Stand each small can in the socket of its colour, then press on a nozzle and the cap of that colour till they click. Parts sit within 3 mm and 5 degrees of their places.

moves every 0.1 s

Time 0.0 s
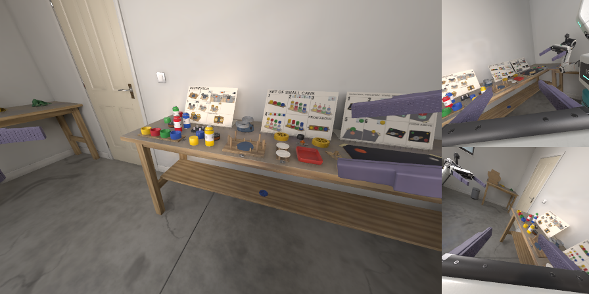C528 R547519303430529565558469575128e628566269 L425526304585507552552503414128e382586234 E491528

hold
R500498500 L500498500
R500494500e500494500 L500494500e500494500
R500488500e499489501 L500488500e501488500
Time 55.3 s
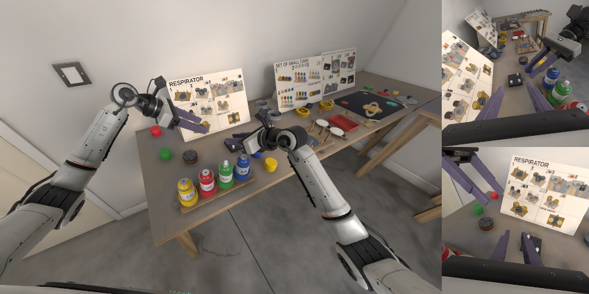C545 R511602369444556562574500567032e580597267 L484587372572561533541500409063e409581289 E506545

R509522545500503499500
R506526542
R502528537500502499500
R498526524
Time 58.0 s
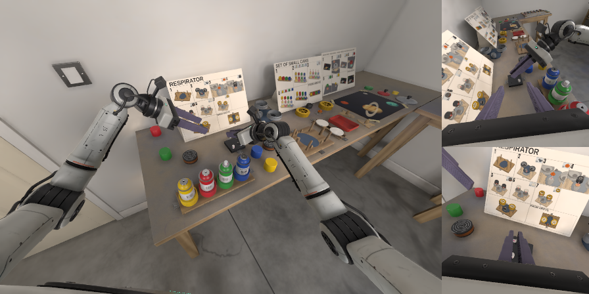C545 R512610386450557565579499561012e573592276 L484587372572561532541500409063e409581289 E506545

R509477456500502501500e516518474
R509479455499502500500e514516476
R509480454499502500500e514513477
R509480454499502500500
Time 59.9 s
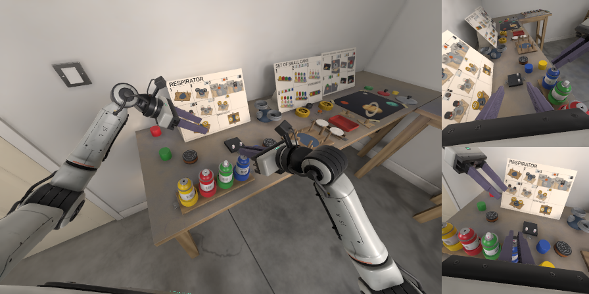C545 R522595346455557569583500555012e587604252 L484587372572561532541500409063e409581289 E506545

R500507500
R500509500
R501512500499500499500
R500515500
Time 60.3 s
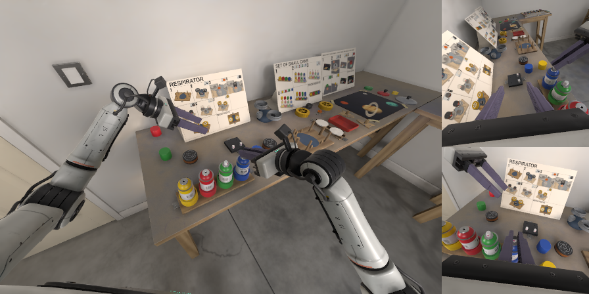C545 R522597346454556570583499555012e588605250 L484587372572561533541500409063e409581289 E506545

R500515500
R500511500
R500504500
R500497501
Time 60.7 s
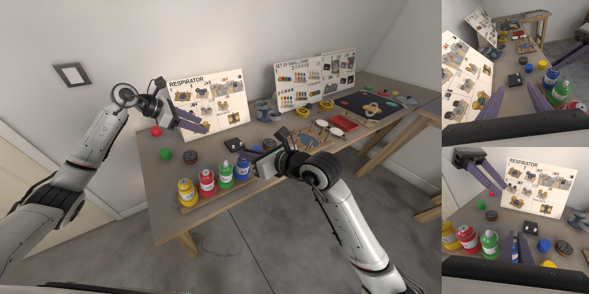C545 R522598346455556570584499555012e588605250 L484587372572561533541500409063e409581289 E506545

R500496500
R500496500
hold
hold
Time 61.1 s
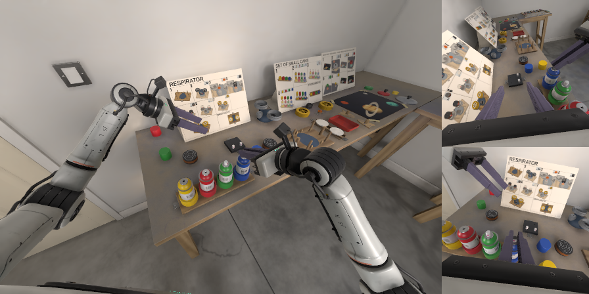C545 R522597346455558568583500555012e587604251 L484587372572561532541500409063e409581289 E506545

hold
R500502500
R500504500500500500520
hold
hold
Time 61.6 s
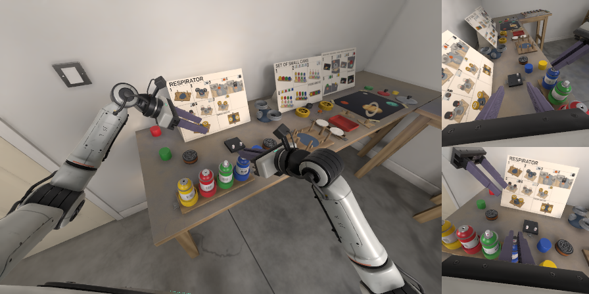C545 R522598346455557568583500555012e587604251 L484587372572561532541500409063e409581289 E506545

hold
hold
hold
hold
hold
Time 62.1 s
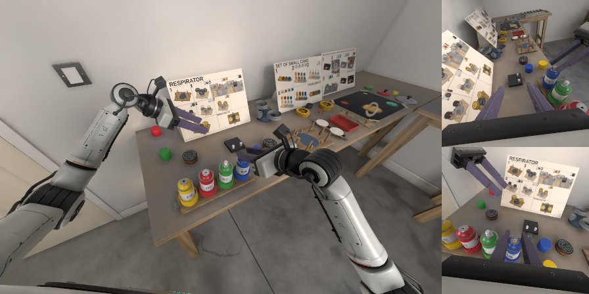C545 R522598346455557568583500555032e588604251 L484587372572561532541500409063e409581289 E506545

R502487506e496497510
R503478514
R506491528
R509509540
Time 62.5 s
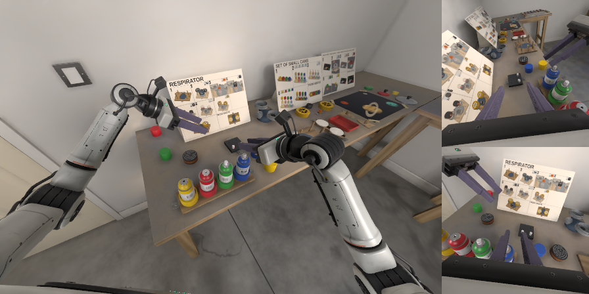C545 R524594355455558568583500555032e586601258 L484588372572561533541500409063e409581289 E506545

R510518545
R510521545
R509524544
R508527542
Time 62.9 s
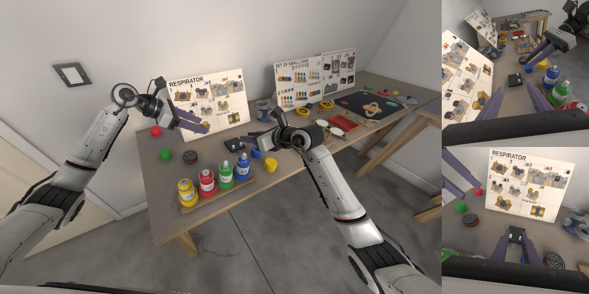C545 R528602373455558568583500555032e585597265 L484588372572561533541500409063e409581289 E506545

R504531536e488497511
R499534529
R496531519
R496523510501500500500
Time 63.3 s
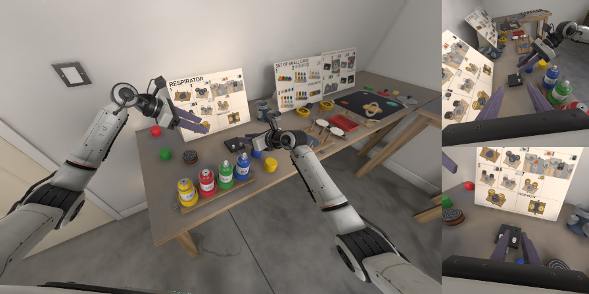C545 R528617386455558568583500555032e580595270 L484587372572561533541500409063e409581289 E506545

R498513503
hold
R499501500
hold
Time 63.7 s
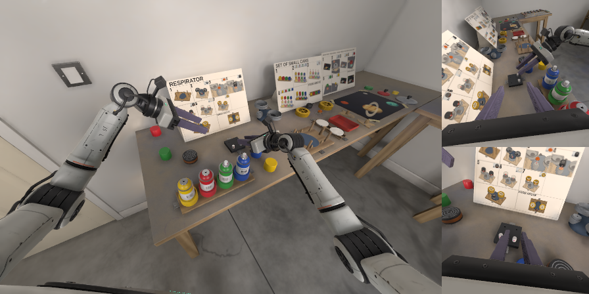C545 R527619386455557568583500555032e579596270 L484587372572561532541500409063e409581289 E506545

hold
hold
R498507503
R496513506
R495513507
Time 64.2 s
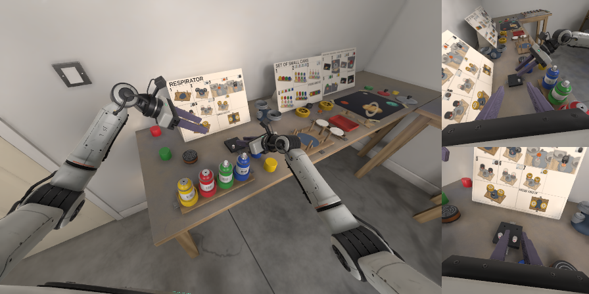C545 R526623388455557568583500555032e578596270 L484587372572561532541500409063e409581289 E506545

R497510505500501500468
R498506503
R499503501
hold
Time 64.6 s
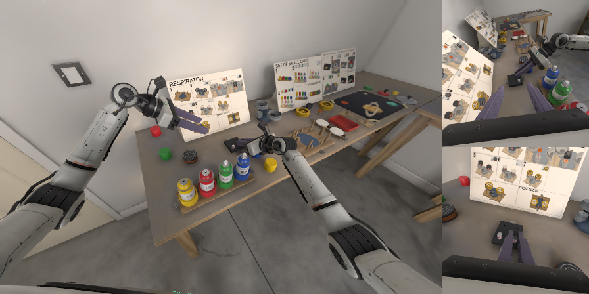C545 R525625389455557569584500555012e576595271 L484587372572561532541500409063e409581289 E506545

hold
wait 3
R500490500
R500479499500499500500
R498468496500497500500
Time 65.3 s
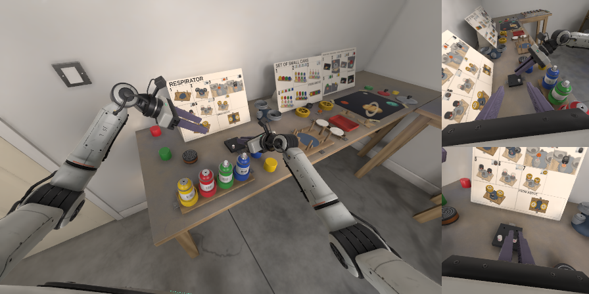C545 R525621389455557569583499555012e577595272 L484587372572561532541500409063e409581289 E506545

R494463491500496500500
R486467479500495500500e504500498
R478474467500494500500e502507491
R474481460500494501500e502510487
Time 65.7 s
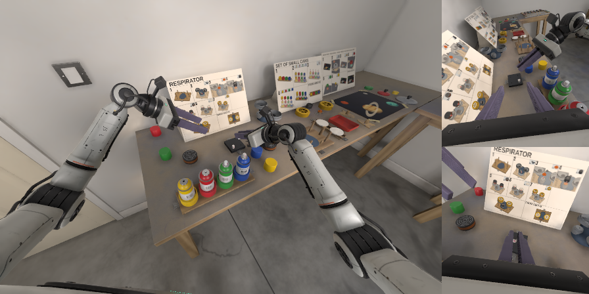C545 R520606380450557566579499561012e579595271 L484587372572561532541500409063e409581289 E506545

R473486458499494501500e501511486
R472488457499494500500e499510487
R472488456500493500500e498509488
R472488456500493500500
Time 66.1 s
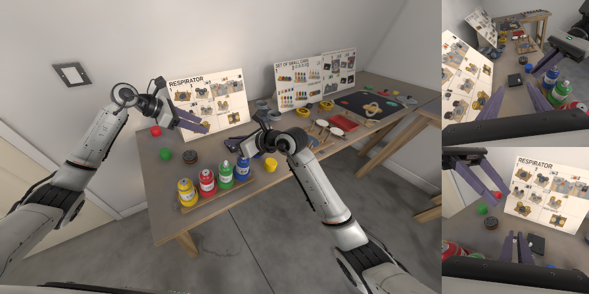C545 R508600361445557561574499568012e579599265 L484587372572561532541500409063e409581289 E506545

R472488457499494500500
R471489457499494500500
R471488457500494500500
R472488457500494501500
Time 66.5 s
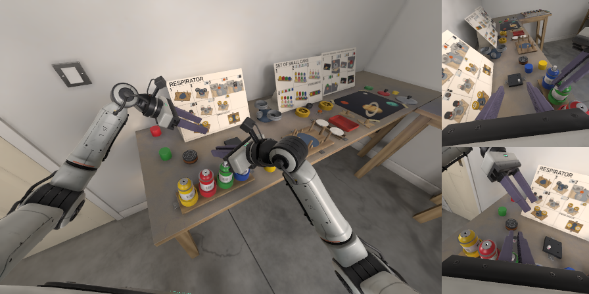C545 R495594342440557556568499574012e577602261 L484587372572561532541500409063e409581289 E506545

R475490460499494501500e489506494
R481498470499495500500
R488504481500497500500
R494504492500498500500
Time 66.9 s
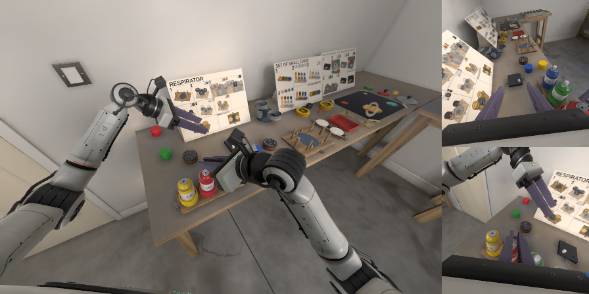C545 R487593328436557552563500578012e573605258 L484587372572561532541500409063e409581289 E506545

R498502498
hold
hold
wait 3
R502503500
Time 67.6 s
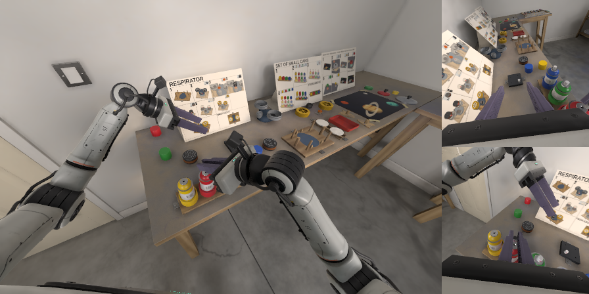C545 R486593328436557551562500579012e573605258 L484587372572561532541500409063e409581289 E506545

R503506500
R503507499
R501507500
R500507500
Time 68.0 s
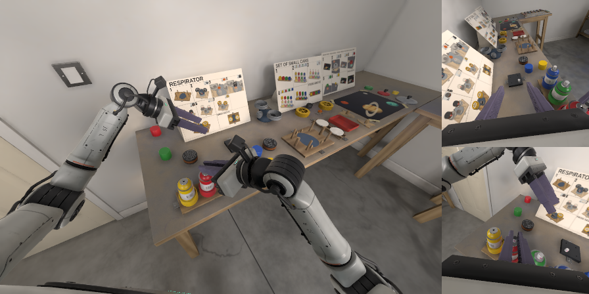C545 R488596328435557551562500579012e575605256 L484587372572561532541500409063e409581289 E506545

R500508500
R501512500
R500515500
R500514500
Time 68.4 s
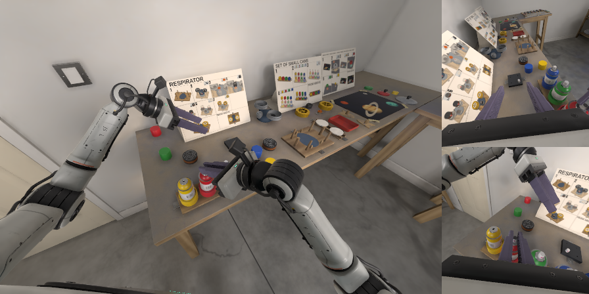C545 R487598328435555552562499579012e576606254 L484587372572561533541500409063e409581289 E506545

R500509500
R500503500
R500497500
R500496500
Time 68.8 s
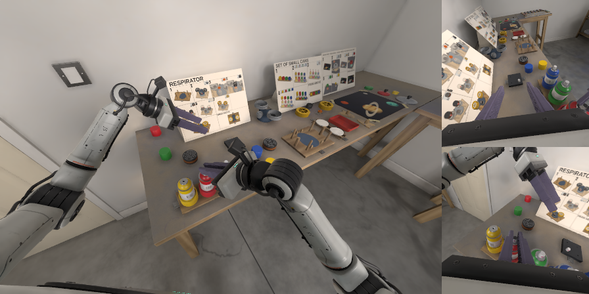C545 R487598328435556551562500579012e576606255 L484587372572561532541500409063e409581289 E506545

hold
R500497500
hold
hold
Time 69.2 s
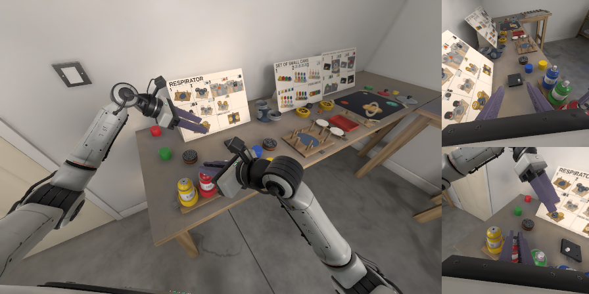C545 R487597328436557551562500579012e575606255 L484587372572561532541500409063e409581289 E506545

hold
R500502500
R500505500500500500520
hold
hold
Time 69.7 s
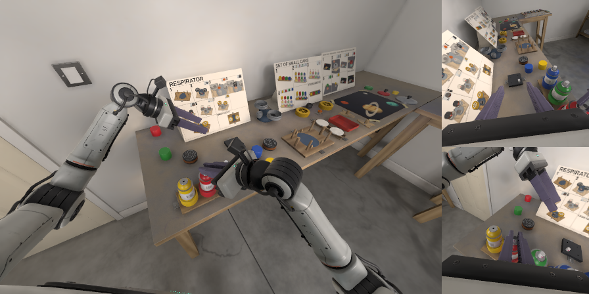C545 R487598328436557551562500579020e576606255 L484587372572561532541500409063e409581289 E506545

R500500500
hold
hold
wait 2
R501482502
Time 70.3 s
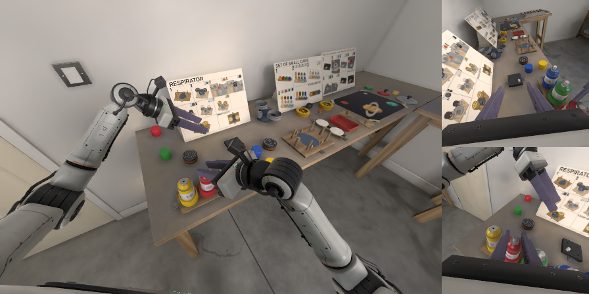C545 R488597328436557551562500579032e576606255 L484587372572561532541500409063e409581289 E506545

R504467506500499500500
R514478519e501487522 L500500500
R524496535500498499500e510489514
R528508542500498500500
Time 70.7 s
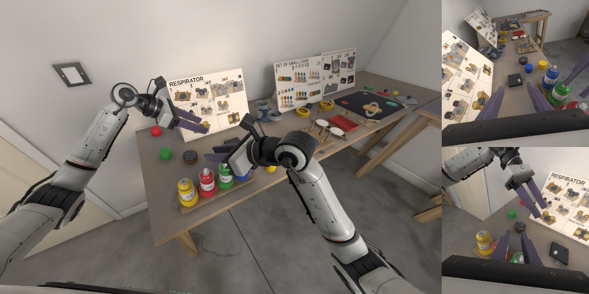C545 R493589336435558550560499580032e577601263 L484587372572561533541500409063e409581289 E506545

R529514542500498500500
R528517541500498500500
R528517541
R529518541500499500500e505491509
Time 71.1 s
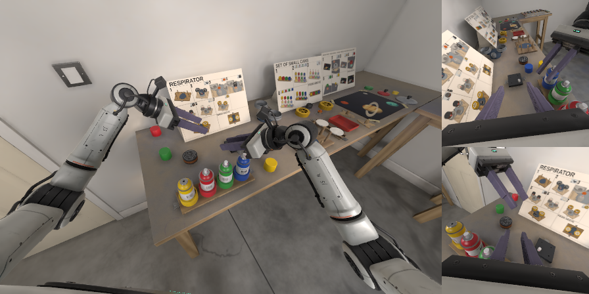C545 R506596355433558547558500582032e583596267 L484587372572561533541500409063e409581289 E506545

R528518541501498500500
R526519541
R525521540500499499500
R516528534500499499500
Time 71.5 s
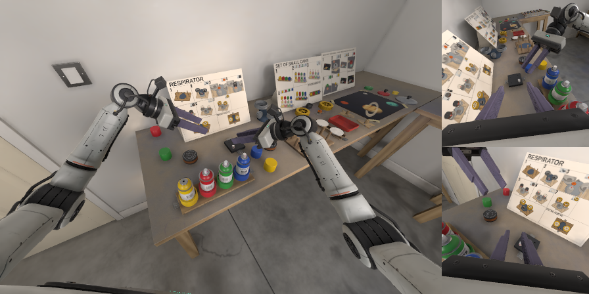C545 R518605373432557545555500583032e583590274 L484588372572561533541500409063e409581289 E506545

R506534528500499500500
R498532518
R494525508501500499500
R495514502
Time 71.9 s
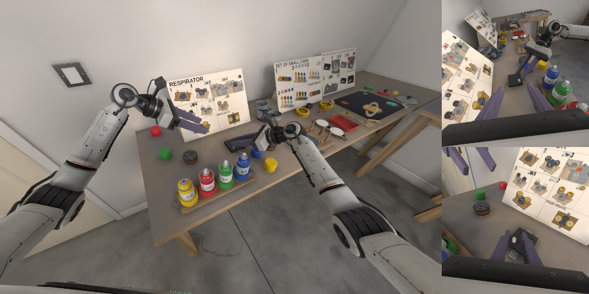C545 R518619382431557544554500584032e578588278 L484588372572561533541500409063e409581289 E506545

hold
hold
hold
hold
R497506502
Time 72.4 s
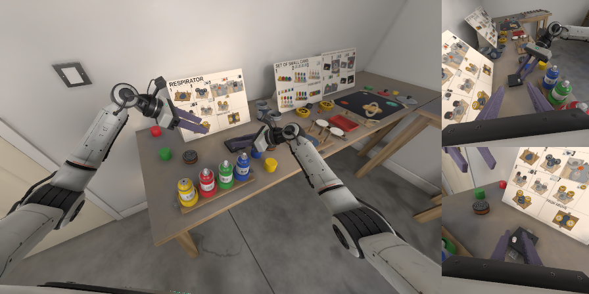C545 R518619382431557545554499584032e578588278 L484588372572561532541500409063e409581289 E506545

R495511503
R495511503
R496508502
R496507502
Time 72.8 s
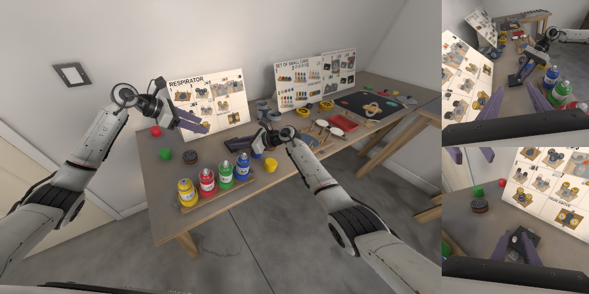C545 R516623383431557545554499584032e576588279 L484588372572561532541500409063e409581289 E506545

R497507502500500500468
R498504502
R499502501
hold
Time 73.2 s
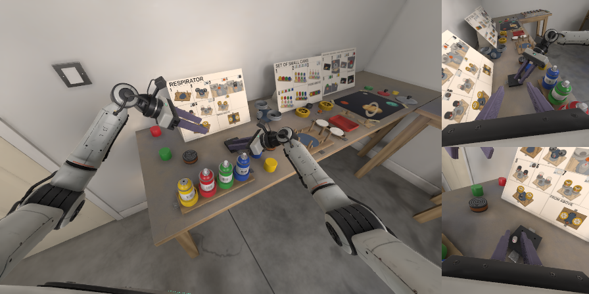C545 R515625384431557545554499584019e574587280 L484588372572561532541500409063e409581289 E506545

hold
hold
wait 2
R500491500e499500501
R500479499e502499502
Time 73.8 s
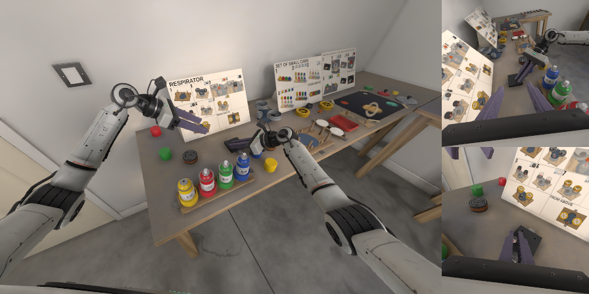C545 R515625384431558545554499584012e574588280 L484588372572561532541500409063e409581289 E506545

R500467499500499500500e505494504
R498460497e506493505
R490460487499498501500
R482466475
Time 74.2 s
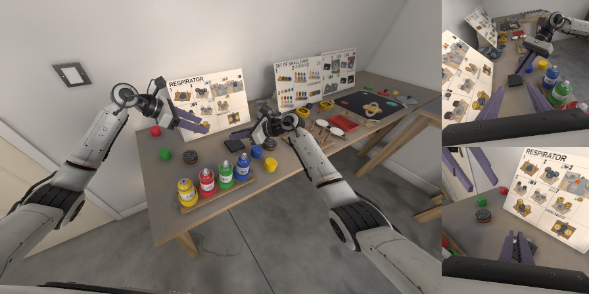C545 R513608381431558543553500585012e577586280 L484588372572561532541500409063e409581289 E506545

R476476466500498500500
R472485460500497500500
R471491459500497501500
R470492459e495516485
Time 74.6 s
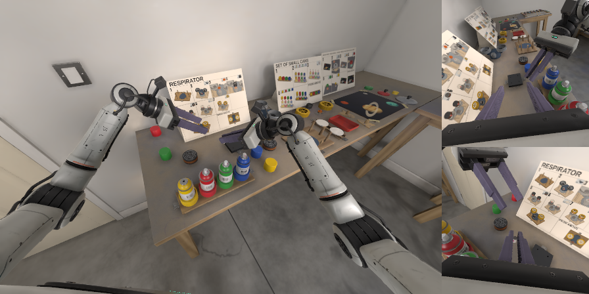C545 R501600364429557542551499586012e579592274 L484587372572561532541500409063e409581289 E506545

R470492458499498500500e492515486
R470492458499497500500e492512488
R471492459e492510489
R470492458500498500500e490510490
